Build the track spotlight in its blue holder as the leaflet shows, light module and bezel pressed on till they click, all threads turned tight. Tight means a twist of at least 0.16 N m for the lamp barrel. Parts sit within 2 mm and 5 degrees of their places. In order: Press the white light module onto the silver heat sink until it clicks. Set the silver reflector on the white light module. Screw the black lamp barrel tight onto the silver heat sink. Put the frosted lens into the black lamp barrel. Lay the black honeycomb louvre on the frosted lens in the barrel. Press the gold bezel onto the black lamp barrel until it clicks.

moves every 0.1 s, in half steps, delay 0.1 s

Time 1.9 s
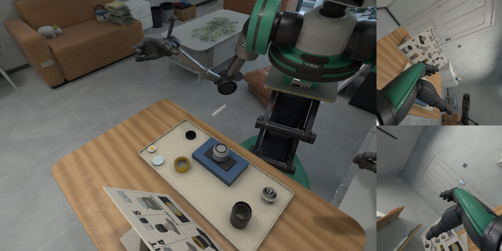C546 R473575402538482409410469469096t515488623i521606624m504606625r487607622l472604602e540647463 L595585320417483554556467576096t515512623i521394624m504394625r487393622l472396602e685638371

hold
B498497500
B492490500
B485482500
B479474500
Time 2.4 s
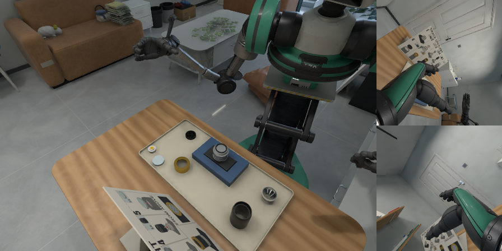C546 R471575405538482409410469469096t515488623i521606624m504606625r487607622l472604602e538648468 L593586324418482554556467576096t515512623i521394624m504394625r487393622l472396602e683638375

B474469499
B472466499
B473467500
B476470500
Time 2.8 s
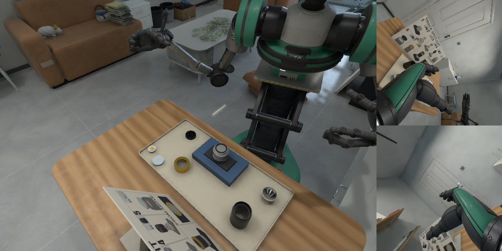C546 R463575423537482409410469469096t515488623i521606624m504606625r487607622l472604602e530647484 L585585341418483554556468576096t515512623i521394624m504394625r487393622l472396602e675638391

B481477500
B488485500
B495493500
hold
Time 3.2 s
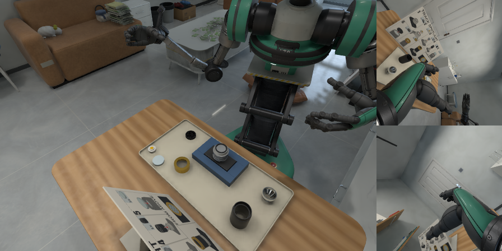C546 R459575432537482409410469469096t515488623i521606624m504606625r487607622l472604602e526647492 L581585350418483554556468576096t515512623i521394624m504394625r487393622l472396602e671638400

hold
hold
hold
hold
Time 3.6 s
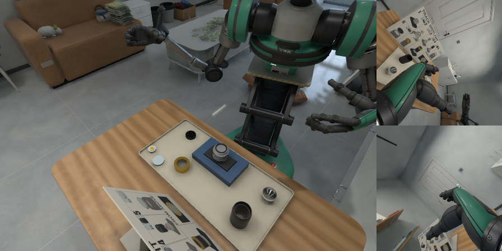C546 R459575431537482409410469469096t515488623i521606624m504606625r487607622l472604602e526647492 L581585349418483554556467576096t515512623i521394624m504394625r487393622l472396602e671638399

R503498494500498500500
R509492481501496501500
R516484468503492500500
R524476454504488501500
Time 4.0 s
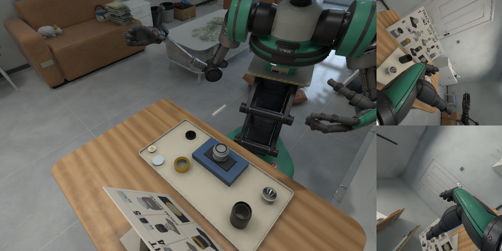C546 R461573427541483410411469466096t515488623i521606624m504606625r487607622l472604602e524647492 L581585349418483554556467576096t515512623i521394624m504394625r487393622l472396602e671638399

R535470439506484503500
R546466428507482504500
R558464418510478504500e456482486
R572466411513476504500e450478483
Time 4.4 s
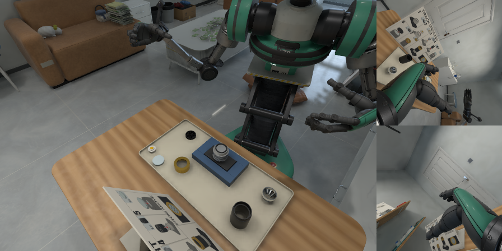C546 R471566412553489416418469452096t515488623i521606624m504606625r487607622l472604602e516644490 L581585349418483554556467576096t515512623i521394624m504394625r487393622l472396602e671638399

R583470408517476505500e446472485
R595476408520476508500e443466485
R605484409522476509500e442458486
R612496413524478512500
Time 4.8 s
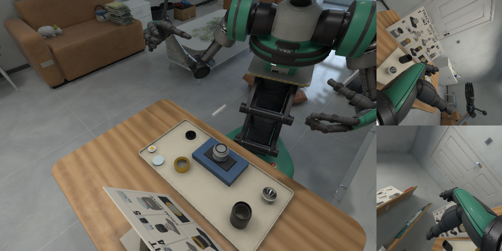C546 R492562393568503427430473434096t515488623i521606624m504606625r487607622l472604602e504637487 L581585349418483554556467576096t515512623i521394624m504394625r487393622l472396602e671638399

R612510421527482515500
R607526430530486517500e440442488
R599542439533490520500e440436493
R586556452533494520500e446432496
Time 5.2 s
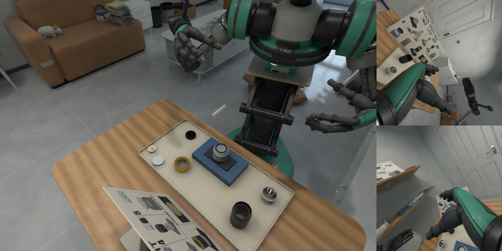C546 R515568378574527439442481421096t515488623i521606624m504606625r487607622l472604602e491625484 L581586349418483554556467576096t515512623i521394624m504394625r487393622l472396602e671638400

R568568462533500520500e450432500
R550580473533504523500e456430506
R531586482532510522500e464430510
R510588493530514520500e469430515
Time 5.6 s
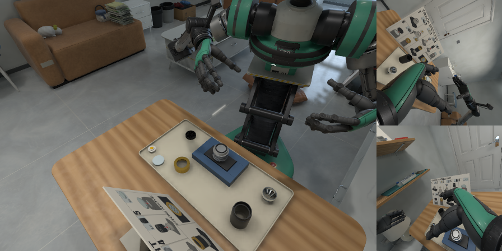C546 R527586372567552447442491419096t515488623i521606624m504606625r487607622l472604602e482610485 L581585349418483554556467576096t515512623i521394624m504394625r487393622l472396602e671638399

R493588502529516519500e474434519
R478582509525518518500e480438525
R467574515522520515500e485444527
R457566520519520515500e490448529
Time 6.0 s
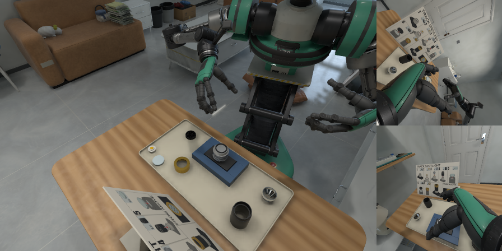C546 R522604373552569450432498426096t515488623i521606624m504606625r487607622l472604602e477597490 L581585349418483554556467576096t515512623i521394624m504394625r487393622l472396602e671638399

R453558524516518512500e494454530
R454550526513518509500e498462526
R457542525512518508500e498466526
R460532523510516507500e499472521
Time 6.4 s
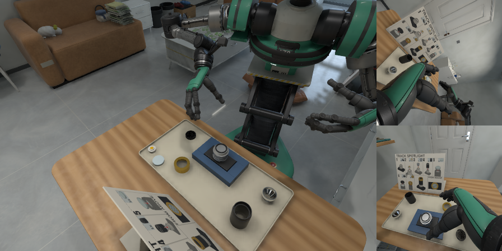C546 R512616378540578451423499436096t515488623i521606624m504606625r487607622l472604602e477588496 L581585349418483554556467576096t515512623i521394624m504394625r487393622l472396602e671638399

R464526521507512504500
R472518518506510503500
R482512513503508503500
R492506506
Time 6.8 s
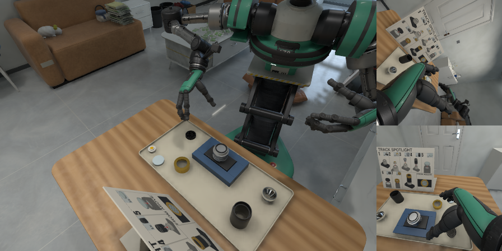C546 R505621382534581452418500443096t515488623i521606624m504606625r487607622l472604602e477585500 L581585349418483554556467576096t515512623i521394624m504394625r487393622l472396602e671638399

hold
R500500500
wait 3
Ri499500500m500490500r500497501
Ri497500500m500466493r500476499l501488505
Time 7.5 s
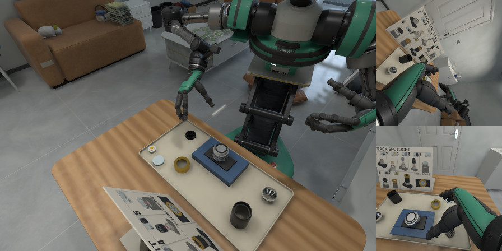C546 R505621382533581451418500443096t515488623i521606624m504604625r487606622l472604602e477585500 L581585349418483554556467576096t515512623i521394624m504394625r487393622l472396602e671638399

Ri495500500m501445471r501442481l504457504
Ri495500500m502451457r502440455l507437480
Rm502473462r503462450l506450456
Rm501492480r501489468l503478458
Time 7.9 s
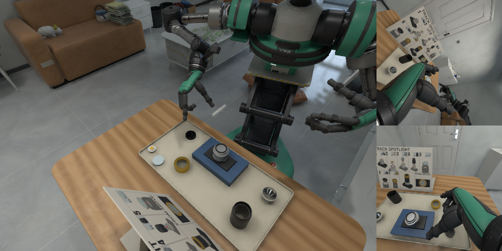C546 R505621382534581451418500443072t515488623i515605624m506545585r489540581l478540585e477585500 L581585349418483554556467576096t515512623i521394624m504394625r487393622l472396602e671638399

Rm500498493r501499489l500498476
Rm500500495
Rm500500496r500500498l500501497
Rr500501496l501501498
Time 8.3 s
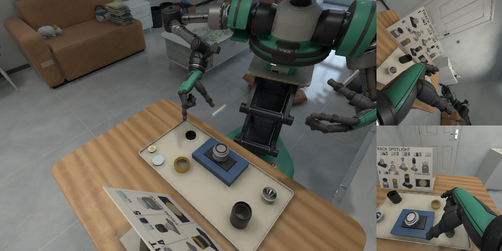C546 R505621382534581451418500443072t515488623i515605624m506544576r490539570l478538561e477585500 L581585349418483554556467576096t515512623i521394624m504394625r487393622l472396602e671638399

Rr500501496
Rr500500498
Rr500500499
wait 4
R483512501t500505502i500489502 L517498491500494500500
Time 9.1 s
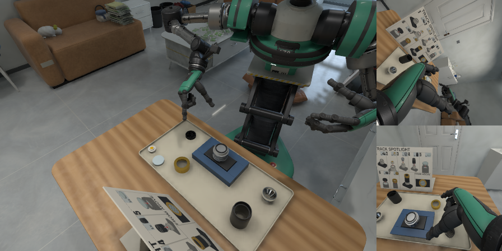C546 R505621382534581451418500443072t515488623i515605624m506543575r490540566l479539560e477585500 L581585349418483554556467576096t515512623i521394624m504394625r487393622l472396602e671638399

R465526500t500511502i500483502 L536500479500488500500
R445540498t500511501i500484501 L557500468500484500500
R429550497501500501500t500512500i500489500 L571498460500480500500
R422556498t500510500i500489500 L578500458500476500500
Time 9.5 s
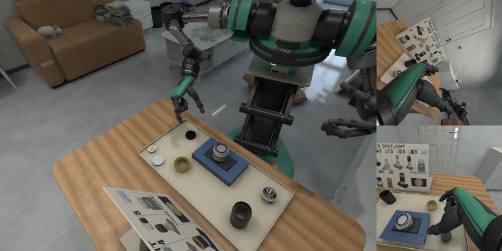C546 R494629381534581452418500443050t515500625i515587625m506543575r490540566l479539560e478584502 L592585342412483544547467582096t515512623i521394624m504394625r487393622l472396602e676638403

R421558500t500511500i500495500 L575500461500478500500
R421558500t500511500i500496500 L560500471500482500500
R421558497t500504500i500496500m500500499 L540500480500488500500
R421556497t501515498i502481497m500500497r500500497l500500498 L520498491
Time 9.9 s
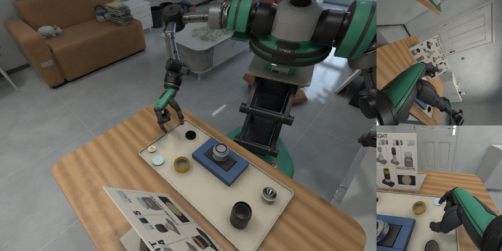C546 R477642381534581452418500442034t515512625i515580626m506543575r490540566l479539560e478586502 L605585335407483531535467588096t515512623i521394624m504394625r487393622l472396602e680638407

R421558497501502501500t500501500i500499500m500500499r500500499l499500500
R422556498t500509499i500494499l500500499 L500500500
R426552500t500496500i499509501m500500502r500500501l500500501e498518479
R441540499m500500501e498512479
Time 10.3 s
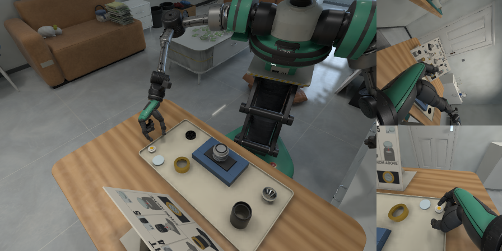C546 R460655380533582453418501443024t516520624i516573625m506543574r490540565l479539559e477591498 L606585335406483531535467588096t515512623i521394624m504394625r487393622l472396602e681638407

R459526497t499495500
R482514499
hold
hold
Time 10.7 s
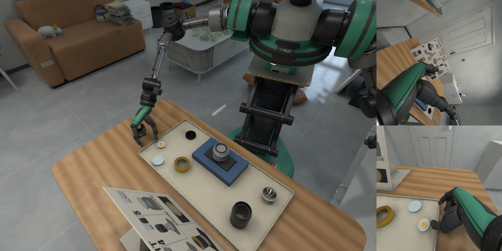C546 R455658380533582453418500443031t515515624i515578625m506543574r490540566l479539559e477592496 L605585335406483531535467588096t515512623i521394624m504394625r487393622l472396602e680637407

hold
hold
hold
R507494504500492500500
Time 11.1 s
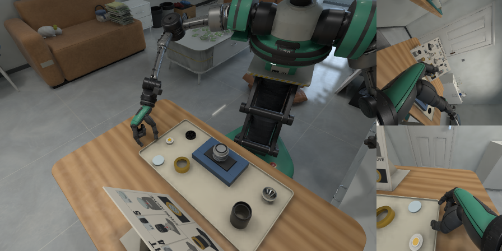C546 R455658380533582453418500443031t515515624i515578625m506543574r490540566l479539559e477592496 L606585335406483531535467588096t515512623i521394624m504394625r487393622l472396602e680637407

R516488509501484501500
R525480515501474501500
R532476516500468500500
R533484517500464500500
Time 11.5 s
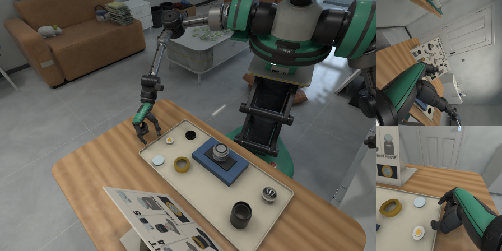C546 R460655383540582460429500430031t515515624i515578625m506543574r490540566l479539559e477589498 L606585335407483531535467588096t515512623i521394624m504394625r487393622l472396602e680637407

R533494517501464501500
R534510516501464501500
R533518515500466500500
R526520513500472500500
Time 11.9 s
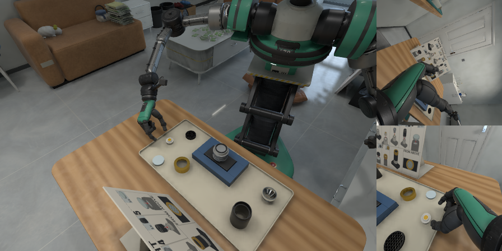C546 R468656387548583472449500414031t515515624i515578625m506543574r490540566l479539559e478589499 L606585335407483531535467588096t515512623i521394624m504394625r487393622l472396602e680637407

R519514509500480500500
hold
R503500500
R501500501500498500500
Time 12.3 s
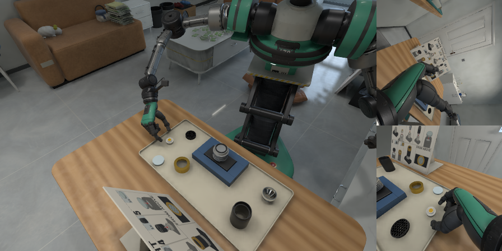C546 R470658388550583476457500410031t515515624i515578625m506543574r490540566l479539559e478590499 L606585335407483531535467588096t515512623i521394624m504394625r487393622l472396602e680637407

hold
hold
R510508490
R519518480
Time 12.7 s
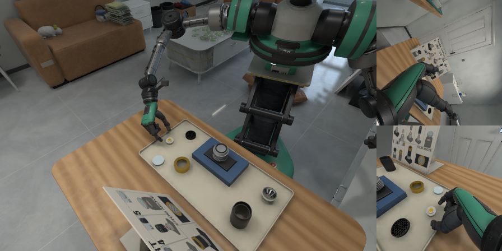C546 R471659388551583476458500409031t515515624i515578625m506543574r490540566l479539559e478591498 L606585335407483531535467588096t515512623i521394624m504394625r487393622l472396602e680637407

R519524482
R511524491
R507526496
R504524498
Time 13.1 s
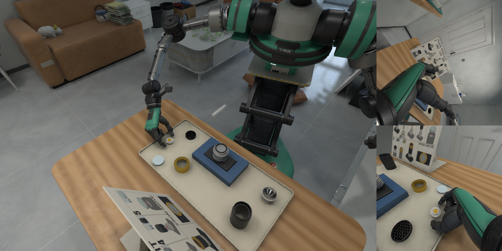C546 R474664385551583476458500409032t516514624i515578625m506543574r490540566l479539559e478594495 L606585335406483531535467588096t515512623i521394624m504394625r487393622l472396602e680637407

R504518501
Ri499501500
Rt498501501i499501500
Rt497501501
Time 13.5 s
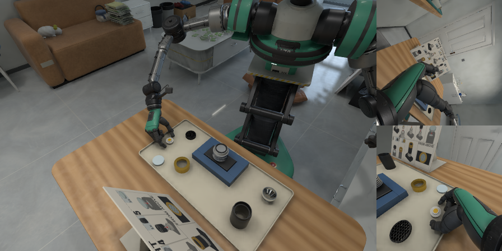C546 R474664385550583476458499409031t517514624i516578625m506543574r490540566l479539559e478595495 L606585335407483531535467588096t515512623i521394624m504394625r487393622l472396602e680637407

R504516501
R504506504t496501500
R506498505t497503500i499498500
R504496504t498505500i500495500
Ri500495500
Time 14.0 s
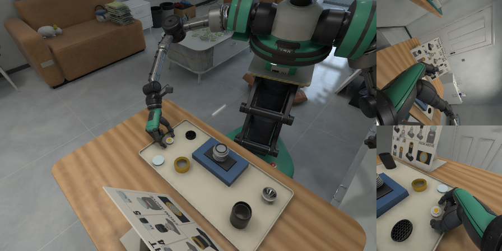C546 R474664385551583477458500409028t516517625i515578625m506543574r490540566l479539559e478594496 L606586334406483531535467588096t515512623i521394624m504394625r487393622l472396602e680638407

Rt499505500i500495500
Rt500504500i500495500
Rt500505500i500495500
Rt500505500i500495500
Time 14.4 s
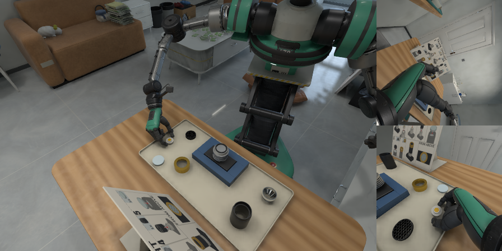C546 R474663385551583476458500409020t515523625i515572625m506543574r490540566l479539559e478594496 L606585335407483531535467588096t515512623i521394624m504394625r487393622l472396602e680637407

Rt500505500i500495500
Rt500502500i500495500
Rt500504499i500496499
Rt501508498i501492498m500500497r500500498l500500498
Rt501510498r500500497l501500497
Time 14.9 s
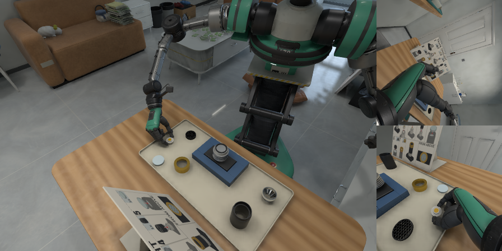C546 R474663385551583476458500409016t515525625i515569626m506543574r490540566l479539559e478594496 L606585335406483531535467588096t515512623i521394624m504394625r487393622l472396602e680637407

Rt501510498i501491498m500500497
Rm500500497r500500497l501501497
Rm500500497r500500497
Rm500500497l500500498
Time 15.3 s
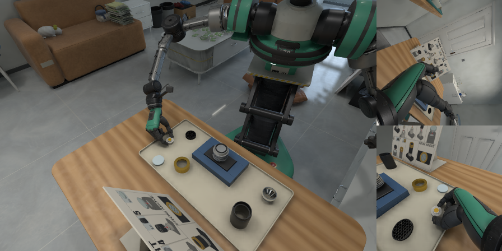C546 R474663385551583476458500409015t515526625i515568625m506543569r490540561l479540555e478594496 L606585335406483531535467588096t515512623i521394624m504394625r487393622l472396602e680637407

Rm500500497r500500497l500500498
R500496500
R501482501m500500497r500501497l500501498
R506466497
R522458488
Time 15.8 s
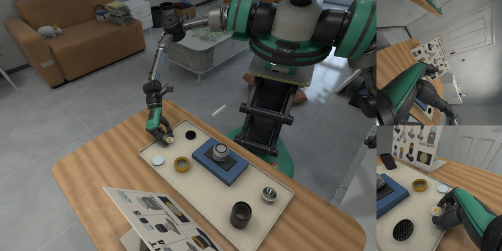C546 R474661386550583476458500409015t515526625i515568625m506543565r491540558l479541553e478592497 L605585335407483531535467588096t515512623i521394624m504394625r487393622l472396602e680637407

R542458479m500501498r499501499l500501499
R564458467
R582458456
R590458453t500510498m500501499r500501499e495502470
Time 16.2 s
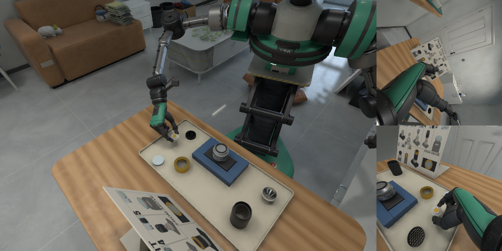C546 R485652380550583476458500409015t515526625i515568625m506544563r490541557l478542552e477591495 L605585335407483531535467588096t515512623i521394624m504394625r487393622l472396602e680637407

R590456453
R588454453
R583456455
R567466464
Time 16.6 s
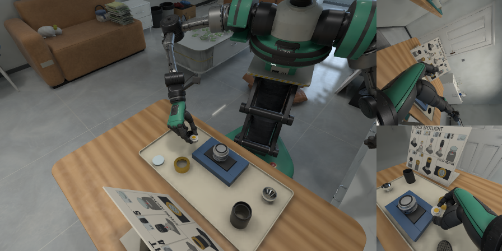C546 R504642370550583476458500409015t515527625i515568625m506545562r490542556l478542551e476593487 L606585335407483531535467588096t515512623i521394624m504394625r487393622l472396602e680638407

R547478476
R524488489
R508494497
R500498500
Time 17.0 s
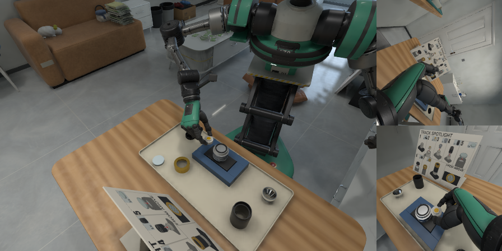C546 R513638366550583476458500409015t515527625i515568625m506545562r490542556l478542551e477595483 L606585335407483531535467588096t515512623i521394624m504394625r487393622l472396602e680638407

hold
R503500500
R518500492
R535500483
R545500476
